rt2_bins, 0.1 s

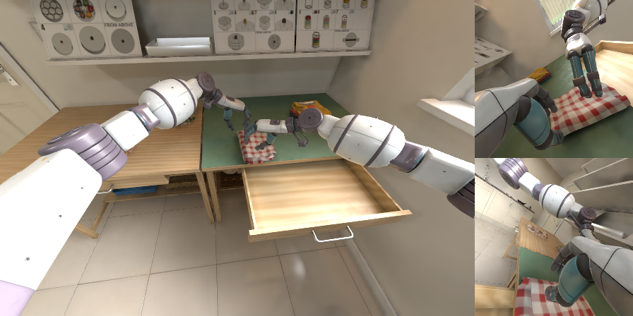R 764 -164 854, 20 41 -89, 40 79 46, 36, tips 21 30 153, 30 86 155, 6 86 154. L 896 -119 868, 1 -16 -99, -7 98 -16, 42, tips 21 -27 153, 30 -89 155, 6 -90 155. Base. Head -9 46. Camera 235 -12 1323, 69 -10 -72, -15 -99 0

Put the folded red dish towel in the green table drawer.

0 128 130 128 122 129 134 178 128 128 128 128 128 128 128 128 128 128 127 126 128 128 128 164 128 128 128 128 128 128 128 128 128 128 128 128 128 128
